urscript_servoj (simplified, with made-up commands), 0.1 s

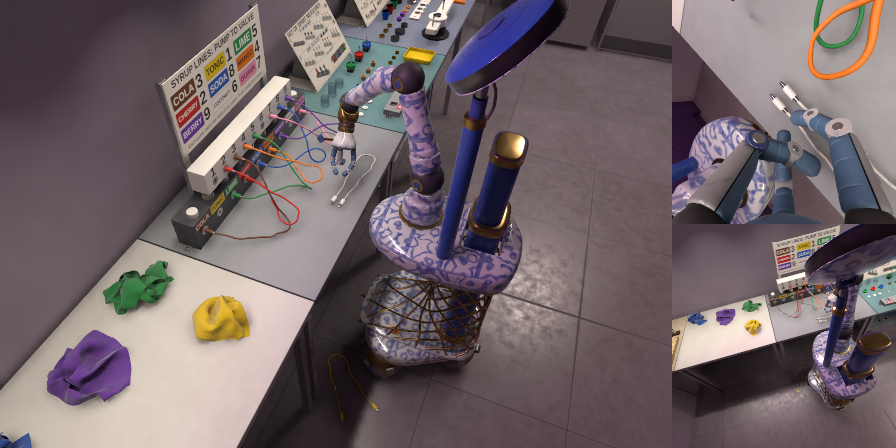R joints 23 15 -2 121 30 66 42, 383 -26 954, -5 53 -85, 7 -85 -53, 26, tips 0 28 102, 15 9 146, -15 8 147. Torso joints 498. Base. Camera -143 1226 2169, 27 -62 -74, -92 -39 -1
servoj([0.4050, 0.2568, -0.0369, 2.1143, 0.5319, 1.1434, 0.7276])
rq_move(208)
set_thumb([0.000, 0.028, 0.102])
set_index([0.015, 0.009, 0.146])
set_middle([-0.015, 0.008, 0.147])
set_torso([0.498])
set_base([0.000, 0.000, 0.0000])

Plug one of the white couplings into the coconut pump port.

servoj([0.4145, 0.2569, -0.0413, 2.2103, 0.6395, 1.0234, 0.7398])
rq_move(209)
set_middle([-0.015, 0.009, 0.146])
set_base([0.000, 0.000, -0.0001])
